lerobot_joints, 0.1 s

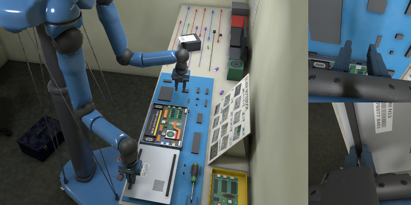R joints 36 -4 104 0 -100 -126, 349 -410 53, 0 0 -100, 100 -1 0, 12. L joints 0 7 98 0 -105 -90, 477 216 90, 0 0 -100, 100 0 0, 32. Torso joints 810. Base. Camera 624 -1194 1259, -15 73 -67, 98 20 -1
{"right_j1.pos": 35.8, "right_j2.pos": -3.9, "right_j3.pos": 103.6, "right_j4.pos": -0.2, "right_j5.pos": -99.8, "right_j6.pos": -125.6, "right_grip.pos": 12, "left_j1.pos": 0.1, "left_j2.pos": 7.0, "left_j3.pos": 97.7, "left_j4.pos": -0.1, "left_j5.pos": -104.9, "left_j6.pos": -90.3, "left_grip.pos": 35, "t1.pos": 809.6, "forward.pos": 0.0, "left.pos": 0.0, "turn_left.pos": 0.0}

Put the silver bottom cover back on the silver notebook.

{"right_j1.pos": 32.7, "right_j2.pos": -5.9, "right_j3.pos": 107.3, "right_j4.pos": 0.1, "right_j5.pos": -101.3, "right_j6.pos": -122.4, "right_grip.pos": 7, "left_j1.pos": 0.1, "left_j2.pos": 7.0, "left_j3.pos": 97.8, "left_j4.pos": -0.1, "left_j5.pos": -104.9, "left_j6.pos": -90.4, "left_grip.pos": 35, "t1.pos": 809.7, "forward.pos": 0.0, "left.pos": -0.2, "turn_left.pos": 0.0}
